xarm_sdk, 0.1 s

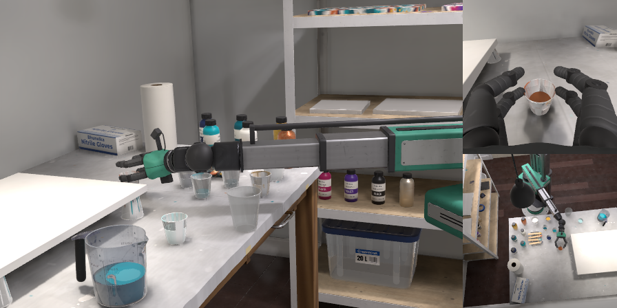R 541 868 75, 80 55 -22, 57 -82 0, 43, tips 18 -30 147, 18 29 146, -18 33 146, -18 -33 147. Camera -1006 1162 511, 90 -34 -26, -37 -93 -5
arm.set_servo_cartesian([541.4, 868.3, 74.8, 179.5, -77.1, 35.1])
arm.set_gripper_position(292)
arm.move_thumb(18.4, -30.4, 147.0)
arm.move_index(18.4, 28.9, 146.0)
arm.move_middle(-18.4, 32.9, 146.5)
arm.move_ring(-18.4, -33.1, 146.6)

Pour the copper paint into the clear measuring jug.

arm.set_servo_cartesian([541.4, 868.3, 74.6, 179.5, -77.3, 35.1])
arm.set_gripper_position(303)
arm.move_thumb(18.4, -30.5, 146.2)
arm.move_index(18.4, 30.2, 146.3)
arm.move_middle(-18.4, 28.3, 146.5)
arm.move_ring(-18.4, -28.4, 146.5)
